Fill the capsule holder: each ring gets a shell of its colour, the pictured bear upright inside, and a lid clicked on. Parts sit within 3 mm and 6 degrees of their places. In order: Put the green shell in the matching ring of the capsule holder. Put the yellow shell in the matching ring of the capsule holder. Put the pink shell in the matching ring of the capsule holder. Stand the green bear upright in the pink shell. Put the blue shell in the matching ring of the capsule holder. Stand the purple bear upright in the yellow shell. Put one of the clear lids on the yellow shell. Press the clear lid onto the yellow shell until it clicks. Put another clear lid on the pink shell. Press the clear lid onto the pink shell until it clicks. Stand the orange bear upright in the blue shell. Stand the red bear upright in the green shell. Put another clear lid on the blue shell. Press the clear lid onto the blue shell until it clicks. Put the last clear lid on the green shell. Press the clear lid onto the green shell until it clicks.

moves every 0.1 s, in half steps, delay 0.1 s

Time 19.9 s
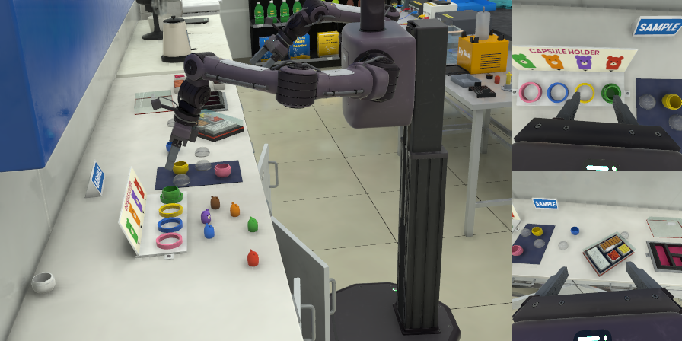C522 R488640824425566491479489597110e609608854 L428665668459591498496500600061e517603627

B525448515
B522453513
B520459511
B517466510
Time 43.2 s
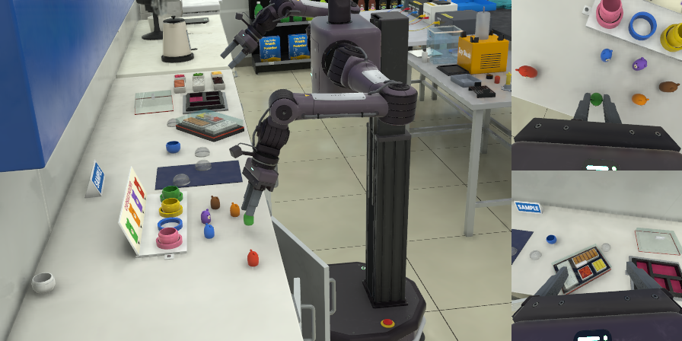C522 R463640852426566486472489595110e581608891 L481684626464592487467500594023e579621638

L405468476500512500500
L402478475498514501500
L402482473498514501500
L402484473498512501500e394466513
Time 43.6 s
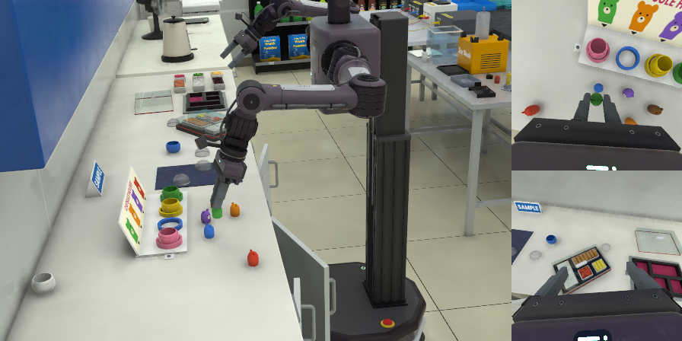C522 R462640852426566486472489595110e581608891 L460677621464593491477500597023e559614635

L404488474498512501500e396464521
L411496475499514503500
L427508479501512502500
L455516487498508501500
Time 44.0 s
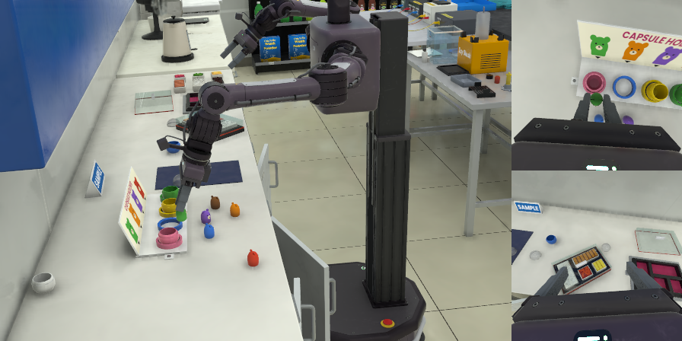C522 R462640852426566486472489595110e581608891 L439675615463593495487500599023e536608640

L481518494
L496514496
L502508499
hold
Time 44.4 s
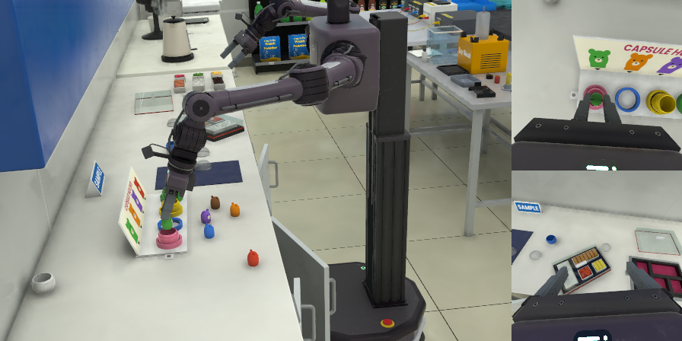C522 R463640852426566486472489595110e582608891 L432679613462593496490500600023e527608643

hold
hold
hold
L503512501
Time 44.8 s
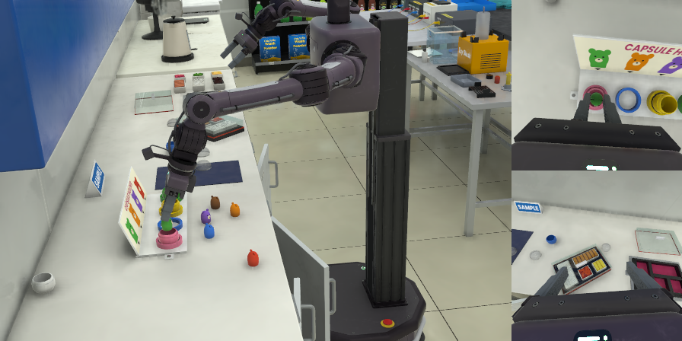C522 R463640852426566486472489595110e581608891 L432680613462592496490500600023e527608643

L503524501
L503530501
L503528501
L503522501502500499500
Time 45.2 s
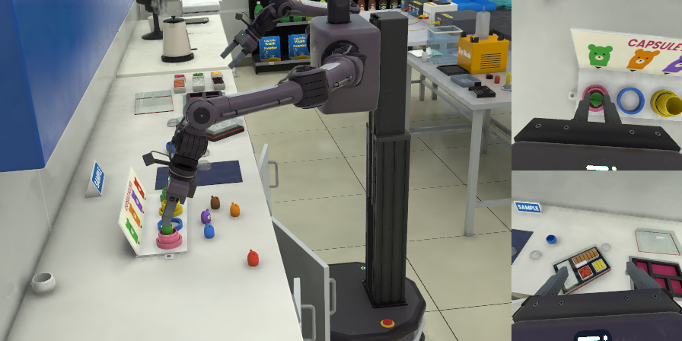C522 R463640852426566486472489595110e581608891 L432684613462593496490500600023e527610643

L501512502
L501506502
L503500501
hold
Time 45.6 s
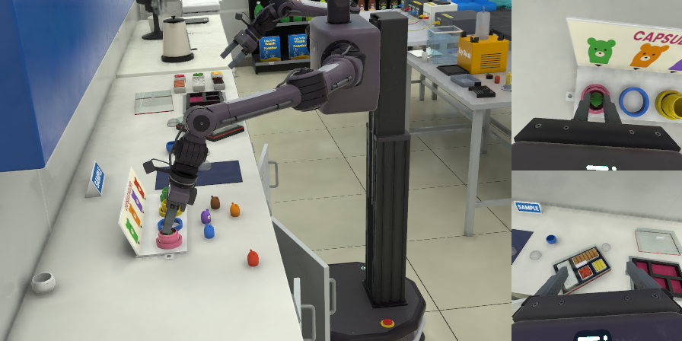C522 R463640852426566486472489595110e581608891 L432688613463593497490500600023e526611643

hold
L503496501500500500510
hold
hold
hold
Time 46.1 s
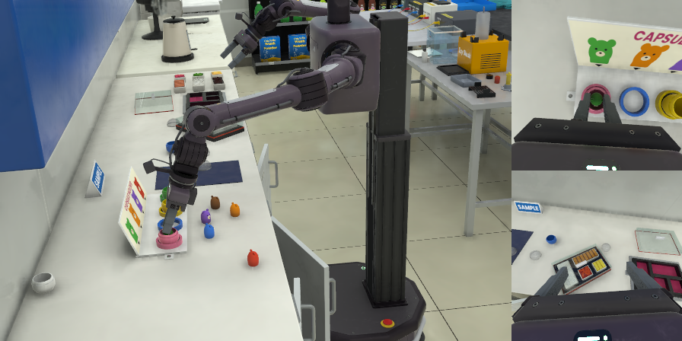C522 R463640852426566486472489595110e581608891 L432688613463593497490500600023e526611643

hold
hold
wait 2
L502478504
L501456511
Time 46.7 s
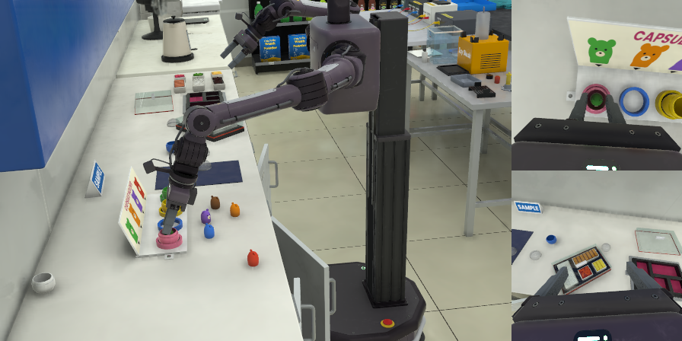C522 R463640852426566486472489595110e581608891 L432688613463593497490500600033e526611643

L497450544499502503500
L496456581500506500533
L492470600500508500500
L489486608500510500500
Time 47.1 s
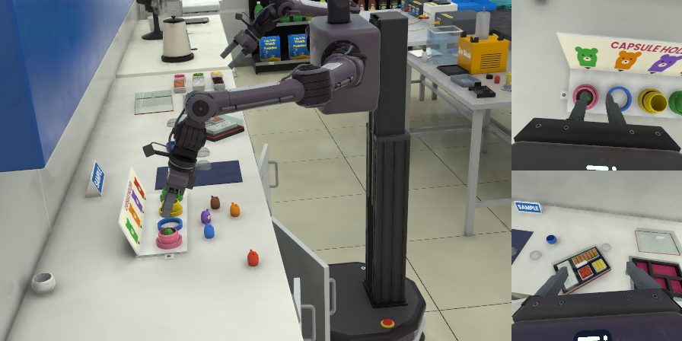C522 R463640852426566486472489595110e581608891 L431680619462592497492500600033e529608642

L489496613500510500500e489492505
L489500613499510498500
L490500610500510500500
L491502612502510499500
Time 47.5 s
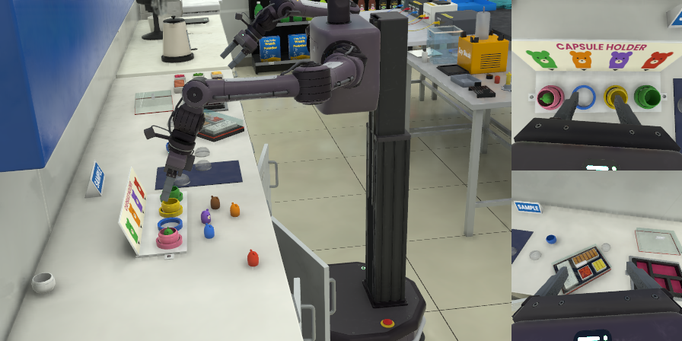C522 R463640852426566486472489595110e581608891 L428677646463593499500501600066e528607643

L492502609502510499500
L490500610500510500500
L490500610500510500500
L492502609502510499500e454492530
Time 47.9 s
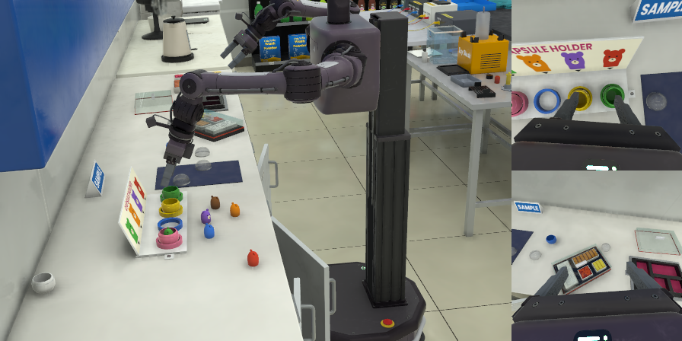C522 R463640852426566486472489595110e581608891 L426678670463593502507500600066e522607646

L490500610502512499500e451490536
L490500610500512500500e447492542
L492500609500510500500e447492547
L491500607500510500500e447494551
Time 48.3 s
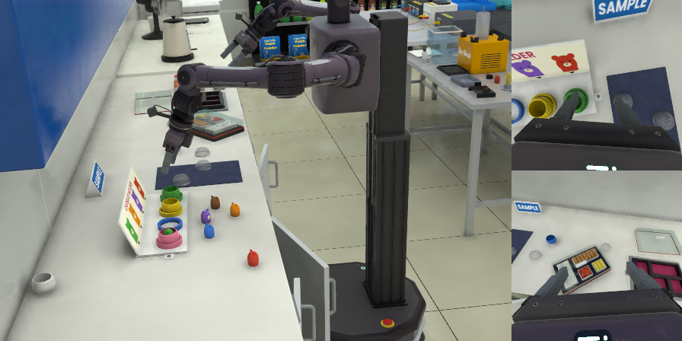C522 R463640852426566486472489595110e581608891 L423679695464593506515500599066e512605653

L491500607500510500500
L490500610500510500500
L492500609500510500500
L491502607502510499500
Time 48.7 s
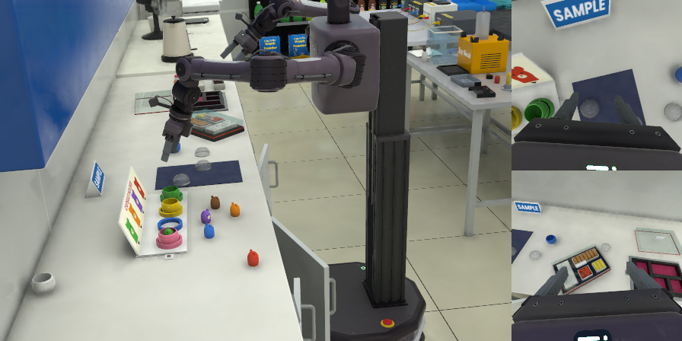C522 R463640852426566486472489595110e581608891 L421679719465593508523500597066e500604665

L491500607502510499500
L491500607500510500500
L491500607500510500500
L491500607501510502500
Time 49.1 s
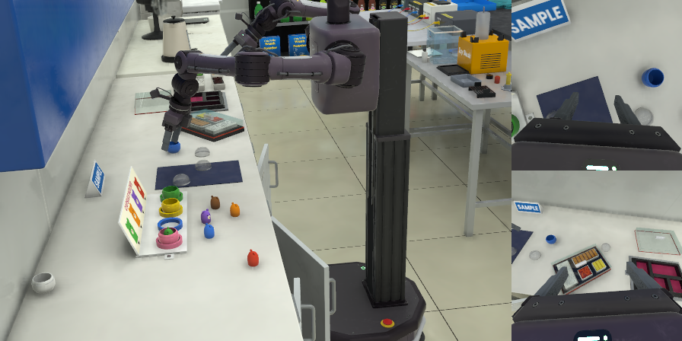C522 R462640852426566486472489595110e581608891 L419679744466594511530500595066e491604682

L493502606501510502500
L492506605500510500500
L492512596500508500500
L494520581
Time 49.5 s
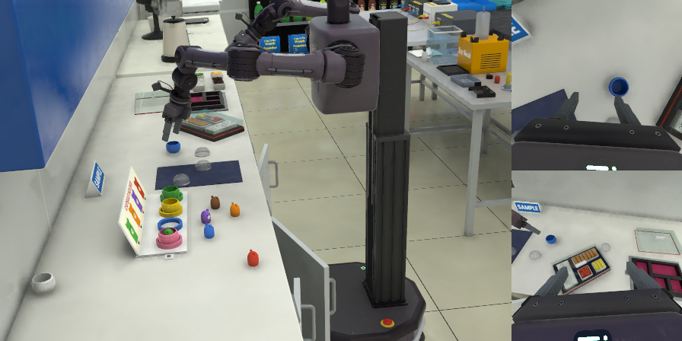C522 R463640852426566486472489595110e581608891 L416680768468594513537500593066e485605702

L496524551
L501524524
L501514506
hold
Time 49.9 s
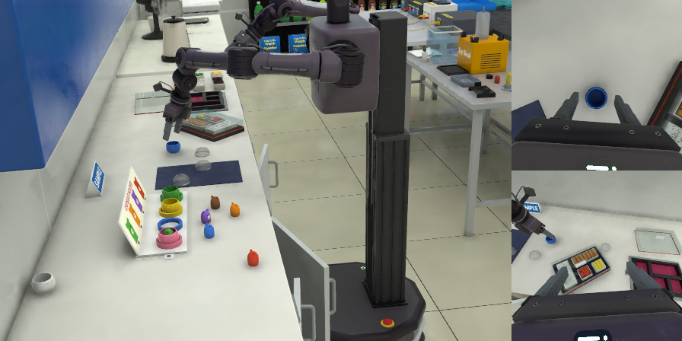C522 R462640852426566486472489595110e581608891 L415686781468594513539500592066e485609715

hold
hold
hold
hold
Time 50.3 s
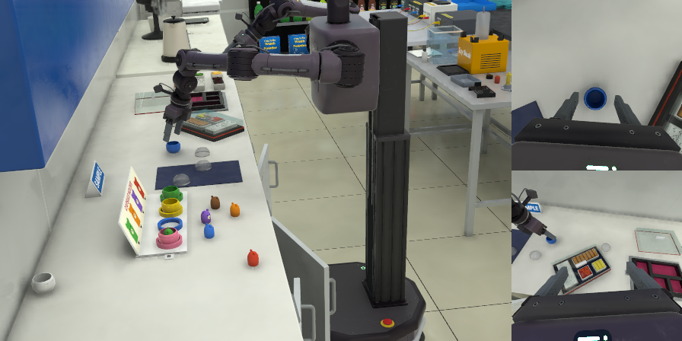C522 R463640852426566486472489595110e581608891 L415686781467594514539500592066e485609716

L504498494
hold
hold
hold
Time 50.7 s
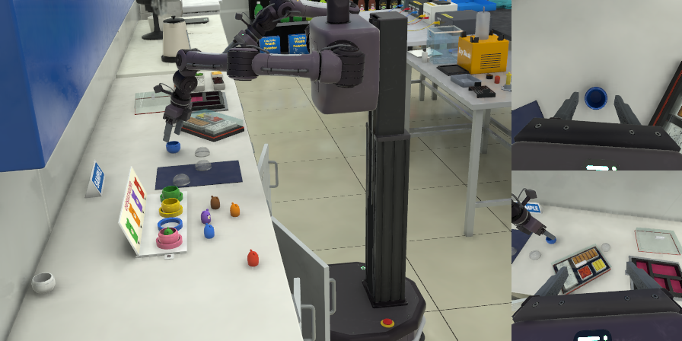C522 R463640852426566486472489595110e581608891 L415686781467594514539500592066e485609715

L504498498500502500500
hold
L503504496
L503516496
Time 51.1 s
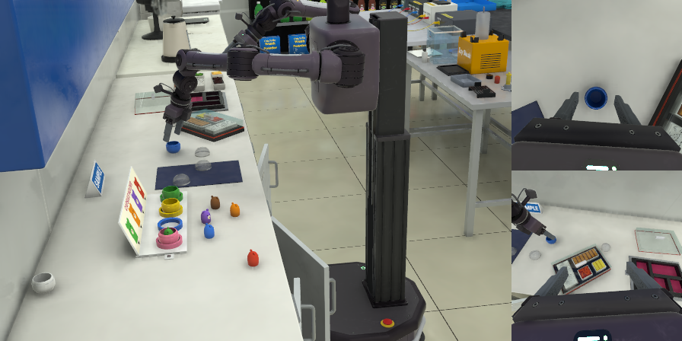C522 R463640852426566486472489595110e581608891 L415686781468594514540500592066e485609715

L504526498
L502532499
L502530499
L504522498
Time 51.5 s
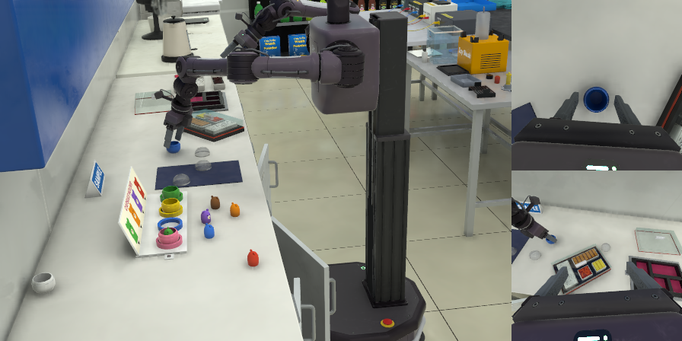C522 R463640852426566486472489595110e581608891 L415693781468594514540500592066e484612715

L503510496
hold
hold
L504498498500500500478
hold
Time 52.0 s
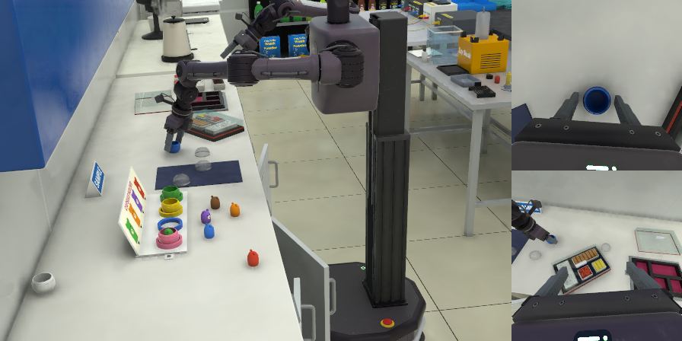C522 R463640852426566486472489595110e581608891 L415695781468594514540500592066e484614715

hold
hold
hold
hold
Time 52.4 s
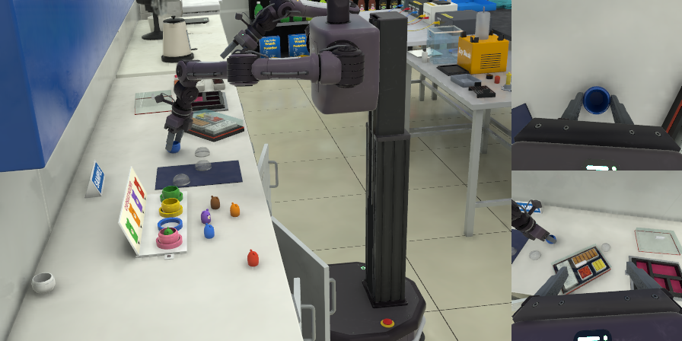C522 R463640852426566486472489595110e581608891 L415695781468594514540500592050e484614715

hold
L502498499500500500494
hold
hold
hold
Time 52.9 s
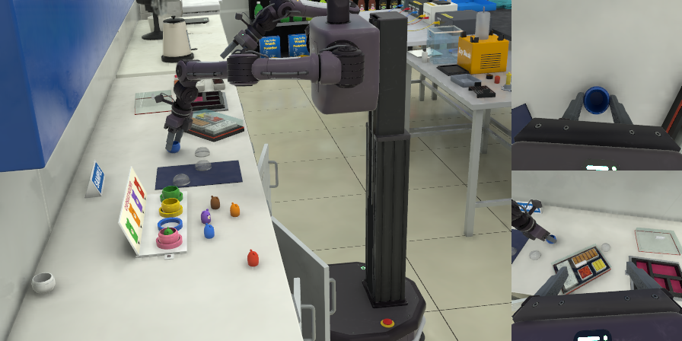C522 R463640852426566486472489595110e581608891 L415695781468594514540500592048e484614716

L504478496
L504454491e502470490
L505428475501494502500
L506416454500490500500
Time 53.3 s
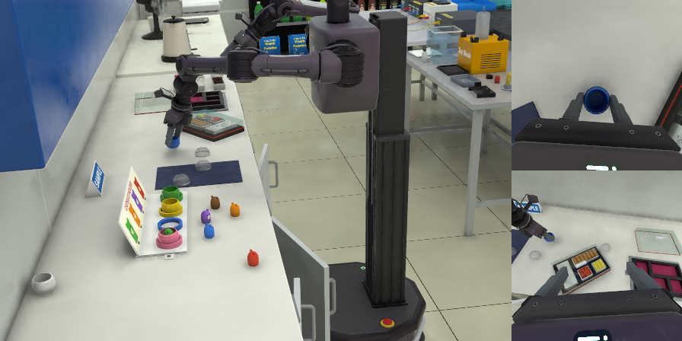C522 R462640852426566486472489595110e581607891 L415688779467594514539500592048e484611714

L509428428502486499500
L512450407502484499500
L512474395500484500500
L512490391499484498500
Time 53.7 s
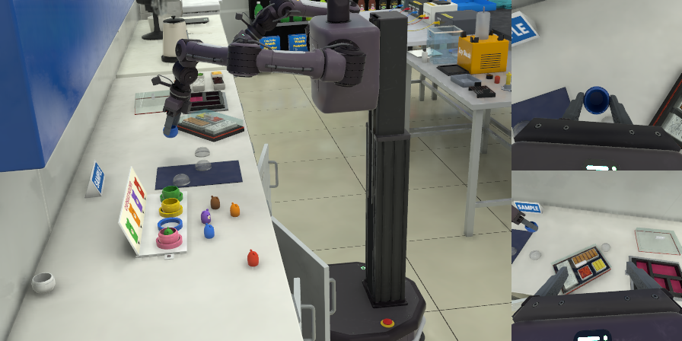C522 R463640852426566486472489595110e582607891 L417675763466593511529499596048e486603700

L512498391499484498500
L513500388500482500500
L513502388500482500500
L514502390500484500500
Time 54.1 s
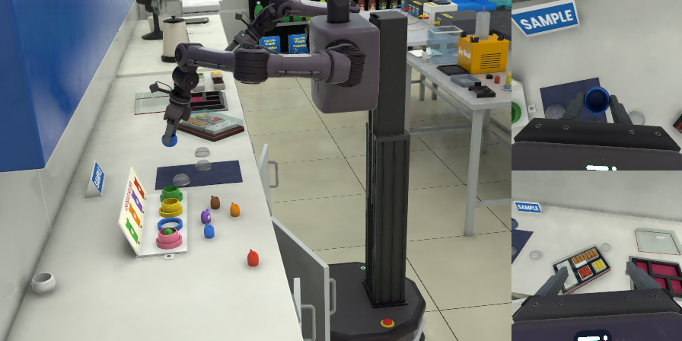C522 R462640852426566486472489595110e582607891 L419675738465593506516499599048e491603681

L514502390500484500500e537498439
L514502390499484498500
L512500391500484500500
L511500389500484500500
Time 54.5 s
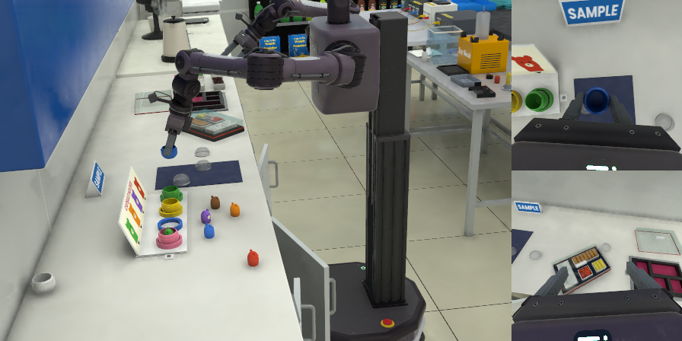C522 R463640852426566486472489595110e582608891 L422675714465594502504499600048e500603666

L513502388500482500500
L513502388498482501500
L514502390498484501500
L514500390500484500500
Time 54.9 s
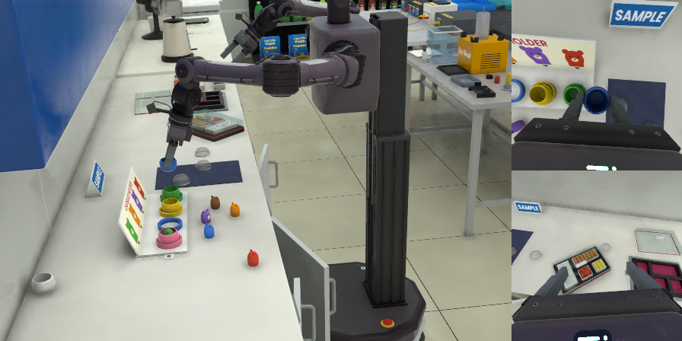C522 R463640852426566486472489595110e581608891 L424676690465593497490500600048e510605655

L514500390499484498500e538500472
L514500390499484498500e531500478
L513500393500482500500e532502479
L515504392500482500500
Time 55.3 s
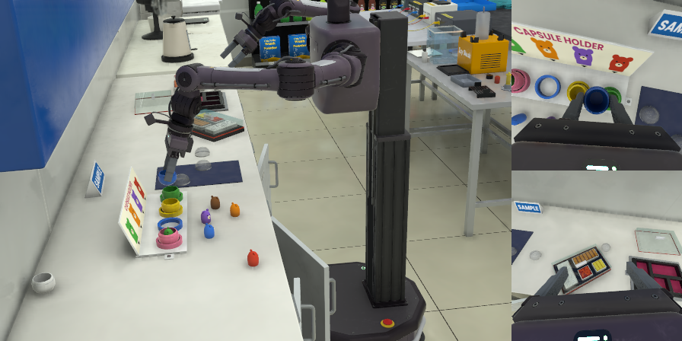C522 R463640852426566486472489595110e582607891 L427676665466594493478500598048e519606648

L512508391498484501500
L512516395498484501500
L512532411500488500500
L511544432500492500500
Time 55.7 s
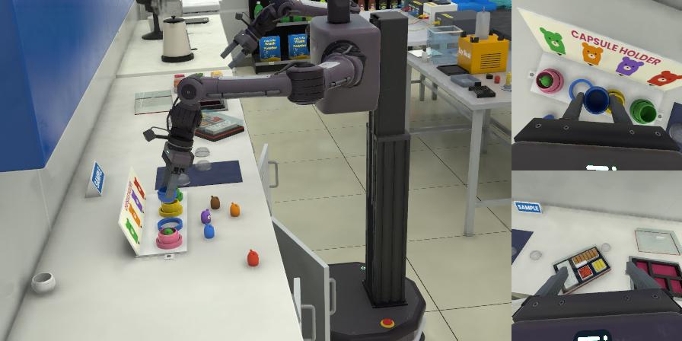C522 R463640852426566486472489595110e581608891 L429679642467594488466500594048e525607644

L507542461
L504532485
L501520497
L501508502
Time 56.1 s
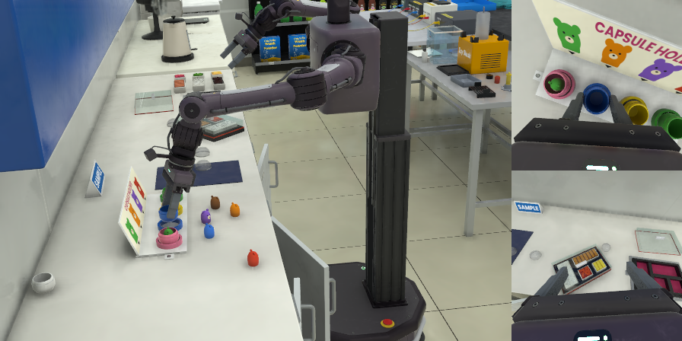C522 R462640852426566486472489595110e581608891 L430688634468594488464500593048e526611643

hold
hold
L503498501
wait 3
L502498504
hold
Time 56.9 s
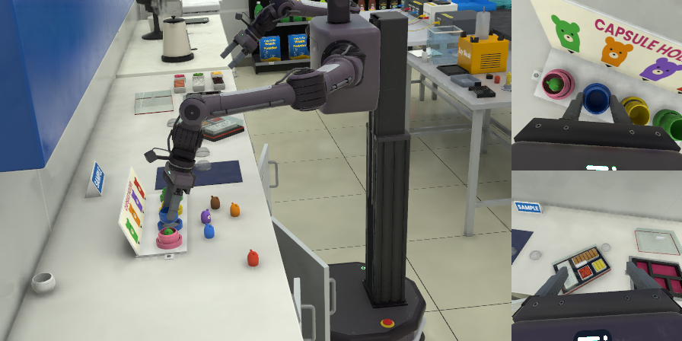C522 R463640852426566486472489595110e581608891 L430689634468594488464500593048e526611643

L502498504
hold
hold
hold
L503510501
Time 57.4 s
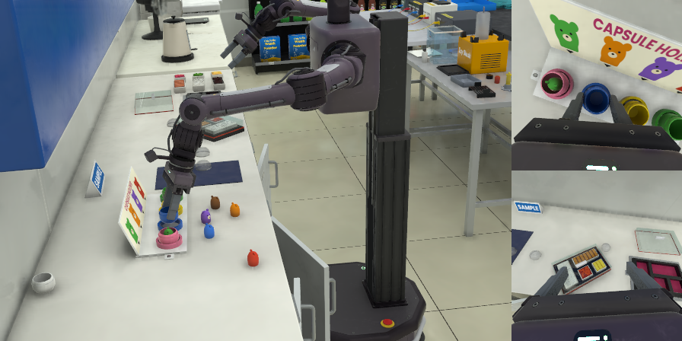C522 R463640852426566486472489595110e581608891 L430689635468594488464500593048e526611644

L503520501
L502520499
L502514499
hold
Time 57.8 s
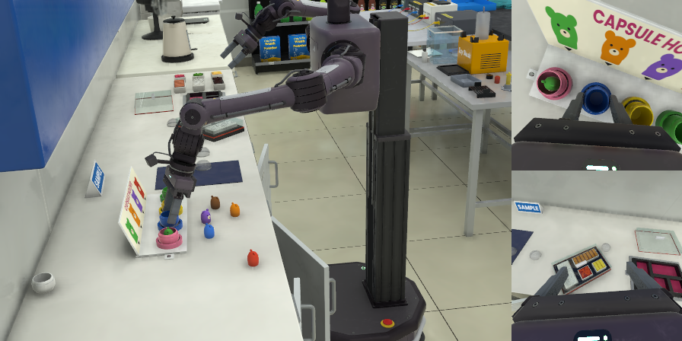C522 R463640852426566486472489595110e581608891 L430692635468594488464500593048e525612644

hold
hold
L503500501500498500500
L503500501500498500513
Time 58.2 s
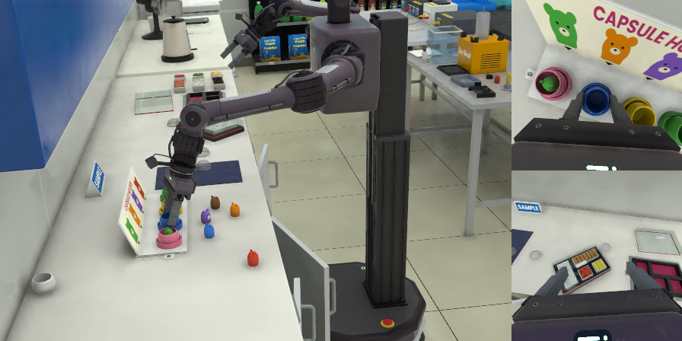C522 R463640852426566486472489595110e581608891 L430693635467594487464500593048e525613644

hold
hold
hold
hold
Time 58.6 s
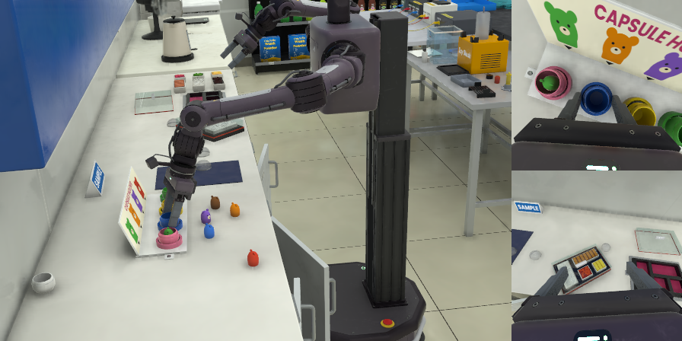C522 R463640852426566486472489595110e581608891 L430693635468594487463500593061e525613644

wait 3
L501494502
L503488501500504500500
L503482501500516500500
L504476503500528500478
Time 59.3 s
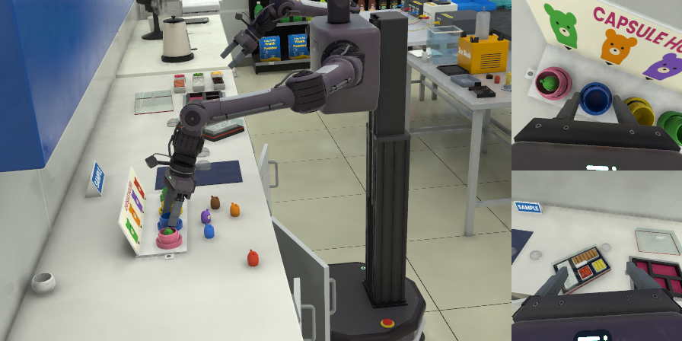C522 R463640852426566486472489595110e581608891 L430693635468594487464500593061e525612644

L510468506500534500500
L516464510500536500500
L525464510500536500500
L533466512500536500500
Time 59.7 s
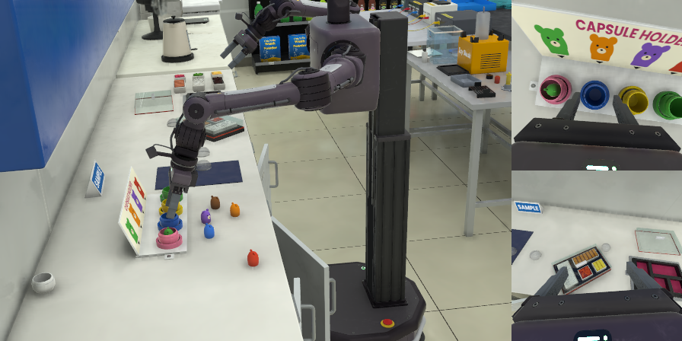C522 R463640852426566486472489595110e581608891 L432686636466594496488500599061e529611642

L540476513499534498500e530490489
L546484515501534497500e535490489
L547488517502534499500
L547492517500536500500
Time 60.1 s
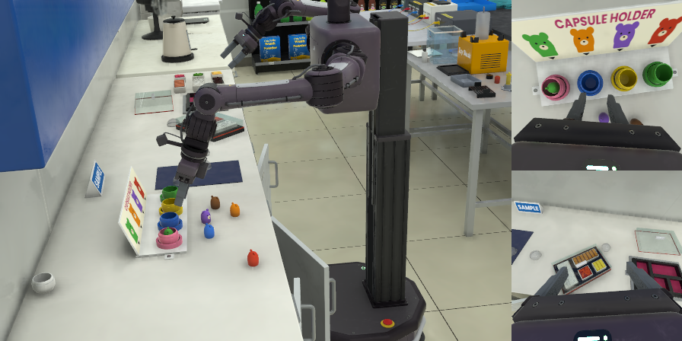C522 R463640852426566486472489595110e581608891 L438681638466594503512501599039e537609639

L543498514500536500500
L540504513501534497500
L532510511501534497500
L525514510500534500500
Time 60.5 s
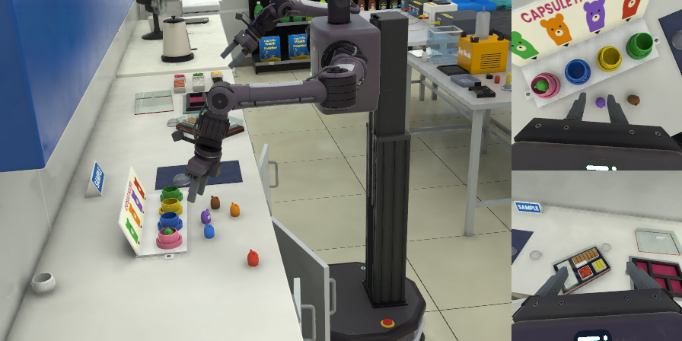C522 R463640852426566486472489595110e581608891 L449680642469594514541500591039e544610637

L517514507500532500500
L512514505499528498500
L506510504499516498500
L503506501
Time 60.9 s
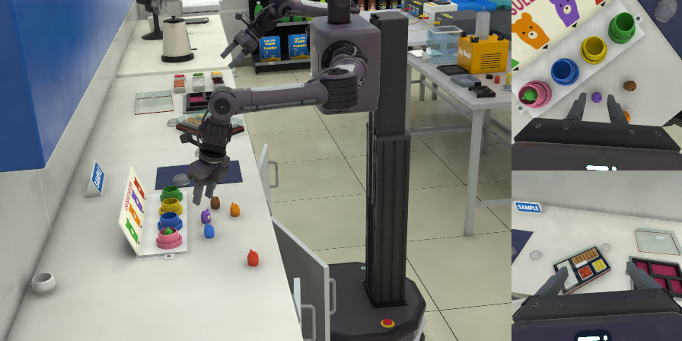C522 R463640852426566486472489595110e581608891 L453683643473594520560500580039e544611637

hold
hold
hold
L501514502500498500500
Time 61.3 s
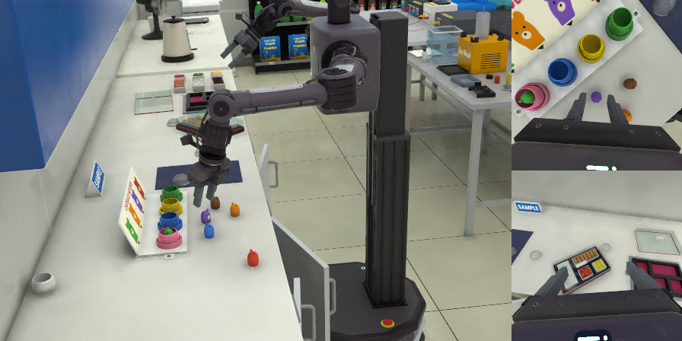C522 R463640852426566486472489595110e581608891 L453685643475595521563500577039e544611637

L501530502500496500500
L503532501
L503522501
L503510501
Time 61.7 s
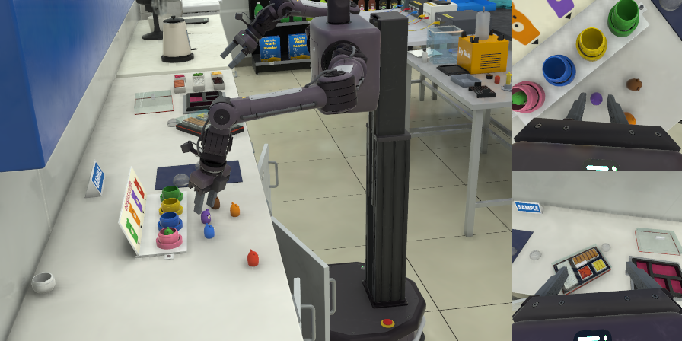C522 R462640852426566486472489595110e581608891 L453691643475595520562500578039e544612637

hold
hold
L503498501500500500480
hold
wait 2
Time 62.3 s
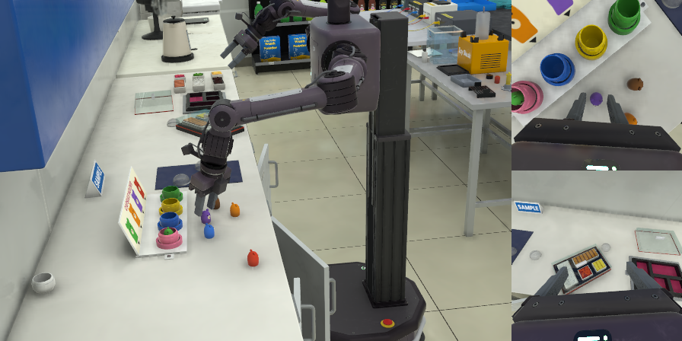C522 R463640852426566486472489595110e581608891 L453692643475595521562500578039e544612637

hold
hold
hold
L501498502501500502494
hold
